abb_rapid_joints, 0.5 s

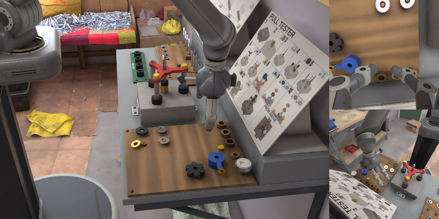R joints 32 45 3 91 -17 53 -112, 582 -295 94, -2 0 -100, 34 94 0, 29, tips 0 -27 176, 30 122 159, 0 25 178, -30 124 157. Torso joints 778. Camera 220 -1124 716, 22 81 -55, 97 -26 0
MoveAbsJ [32.1,44.6,3.0,90.9,-17.0,53.0,-112.2], vmax, fine, tool0;
g_MoveTo 28.6;
Set_thumb [0.0,-27.4,176.1];
Set_index [30.3,122.4,159.1];
Set_middle [0.0,24.5,178.5];
Set_ring [-30.3,124.2,157.0];
Set_torso [777.6];

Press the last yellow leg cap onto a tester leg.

MoveAbsJ [38.0,54.0,9.3,80.1,-25.0,54.9,-139.4], vmax, fine, tool0;
g_MoveTo 28.9;
Set_thumb [0.0,-27.5,176.1];
Set_index [30.3,125.8,155.8];
Set_middle [0.0,24.7,178.5];
Set_ring [-30.3,124.2,156.9];
